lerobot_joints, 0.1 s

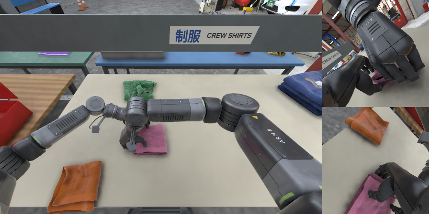R joints 78 5 -90 97 74 -76 2, 336 99 835, 0 -38 -93, 0 93 -38, 44, tips 15 17 124, 21 76 125, 4 76 125, -12 76 122, -28 78 109. L joints 48 46 -57 95 116 -56 -69, 432 95 836, 0 -42 -91, 0 91 -42, 43, tips 15 -18 124, 21 -76 125, 4 -76 125, -12 -76 121, -28 -78 109. Torso joints 268. Base. Head 0 45. Camera 104 2 1355, 66 0 -75, 0 -100 0
{"right_j1.pos": 77.8, "right_j2.pos": 4.5, "right_j3.pos": -90.1, "right_j4.pos": 97.1, "right_j5.pos": 73.7, "right_j6.pos": -75.7, "right_j7.pos": 2.3, "right_grip.pos": 46, "right_thumb_x.pos": 15.2, "right_thumb_y.pos": 17.3, "right_thumb_z.pos": 124.1, "right_index_x.pos": 21.3, "right_index_y.pos": 76.2, "right_index_z.pos": 125.0, "right_middle_x.pos": 4.3, "right_middle_y.pos": 76.3, "right_middle_z.pos": 125.3, "right_ring_x.pos": -12.3, "right_ring_y.pos": 76.2, "right_ring_z.pos": 121.6, "right_little_x.pos": -27.6, "right_little_y.pos": 78.0, "right_little_z.pos": 108.9, "left_j1.pos": 47.8, "left_j2.pos": 46.3, "left_j3.pos": -56.8, "left_j4.pos": 94.6, "left_j5.pos": 115.6, "left_j6.pos": -55.7, "left_j7.pos": -69.2, "left_grip.pos": 45, "left_thumb_x.pos": 15.1, "left_thumb_y.pos": -17.6, "left_thumb_z.pos": 124.0, "left_index_x.pos": 20.9, "left_index_y.pos": -75.8, "left_index_z.pos": 125.2, "left_middle_x.pos": 4.2, "left_middle_y.pos": -75.9, "left_middle_z.pos": 125.2, "left_ring_x.pos": -12.4, "left_ring_y.pos": -75.9, "left_ring_z.pos": 121.2, "left_little_x.pos": -27.9, "left_little_y.pos": -78.3, "left_little_z.pos": 109.1, "t1.pos": 268.2, "forward.pos": 0.0, "left.pos": 0.0, "turn_left.pos": 0.0, "pan.pos": 0.0, "tilt.pos": 45.1}

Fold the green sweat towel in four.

{"right_j1.pos": 77.4, "right_j2.pos": 4.3, "right_j3.pos": -89.9, "right_j4.pos": 96.7, "right_j5.pos": 73.4, "right_j6.pos": -74.9, "right_j7.pos": 2.2, "right_grip.pos": 45, "right_thumb_x.pos": 15.3, "right_thumb_y.pos": 17.0, "right_thumb_z.pos": 124.3, "right_index_x.pos": 21.3, "right_index_y.pos": 76.1, "right_index_z.pos": 125.1, "right_middle_x.pos": 4.3, "right_middle_y.pos": 76.3, "right_middle_z.pos": 125.4, "right_ring_x.pos": -12.2, "right_ring_y.pos": 76.3, "right_ring_z.pos": 121.5, "right_little_x.pos": -27.7, "right_little_y.pos": 78.5, "right_little_z.pos": 109.0, "left_j1.pos": 48.9, "left_j2.pos": 46.8, "left_j3.pos": -57.6, "left_j4.pos": 95.2, "left_j5.pos": 114.0, "left_j6.pos": -56.2, "left_j7.pos": -67.4, "left_grip.pos": 45, "left_thumb_x.pos": 15.1, "left_thumb_y.pos": -18.2, "left_thumb_z.pos": 124.0, "left_index_x.pos": 20.8, "left_index_y.pos": -75.7, "left_index_z.pos": 125.2, "left_middle_x.pos": 4.3, "left_middle_y.pos": -75.8, "left_middle_z.pos": 125.3, "left_ring_x.pos": -12.9, "left_ring_y.pos": -75.4, "left_ring_z.pos": 121.9, "left_little_x.pos": -27.8, "left_little_y.pos": -78.4, "left_little_z.pos": 109.0, "t1.pos": 268.2, "forward.pos": 0.2, "left.pos": 0.0, "turn_left.pos": 0.0, "pan.pos": 0.0, "tilt.pos": 45.0}
